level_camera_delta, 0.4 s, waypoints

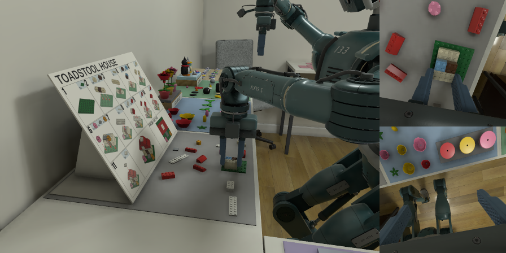R 268 105 1119, 0 100 0, 20 0 98, 110. L 111 336 664, 0 100 -2, 98 -1 -21, 31. Base. Camera 363, 0 35 94, 100 -1 0

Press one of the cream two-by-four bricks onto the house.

R498500500500500500500 L499501500500500500515 B499500500
